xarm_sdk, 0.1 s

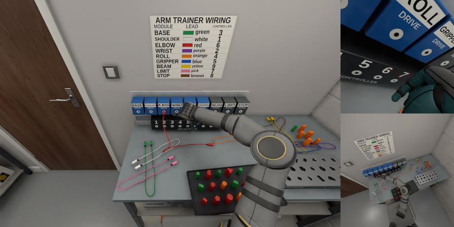R 562 15 123, -1 -1 -100, 76 -65 0, 13, tips 13 21 104, 13 58 105, 5 36 62. Base. Camera 25 158 667, 77 -1 -63, -1 -100 0
arm.set_servo_cartesian([561.5, 15.5, 122.8, -180.0, 0.8, 49.7])
arm.set_gripper_position(139)
arm.move_thumb(13.0, 21.3, 104.0)
arm.move_index(12.9, 58.0, 105.3)
arm.move_middle(5.2, 36.2, 62.4)
base.move(0.0, 0.0, 0.0)

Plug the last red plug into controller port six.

arm.set_servo_cartesian([547.7, -39.8, 83.1, -180.1, 17.6, 67.8])
arm.move_thumb(13.0, 21.1, 104.1)
arm.move_index(12.8, 58.0, 105.3)
